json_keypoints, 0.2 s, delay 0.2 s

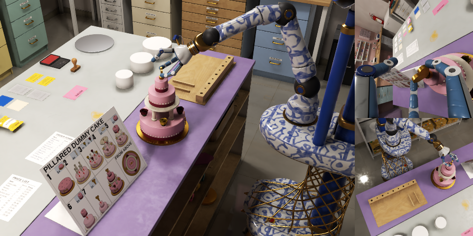R 628 315 336, 70 47 -53, -44 -29 -85, 63, tips 0 -47 147, 31 18 148, -31 18 148. Base. Camera -163 1659 1245, 37 -71 -60, -88 -47 0
{"arm": {"points": [543.5, 258.3, 399.1, 646.4, 327.2, 371.0, 609.7, 303.2, 300.6], "thumb": [0.0, -46.8, 146.7], "index": [30.8, 18.3, 147.6], "middle": [-31.0, 17.8, 147.6]}, "base": [0.0, 0.0, 0.000]}

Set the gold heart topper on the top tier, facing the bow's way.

{"arm": {"points": [543.2, 258.8, 398.5, 648.4, 329.3, 374.9, 607.0, 302.1, 295.3], "index": [38.9, 22.1, 147.6], "middle": [-38.9, 21.6, 147.6]}, "base": [0.0, 0.2, 0.000]}
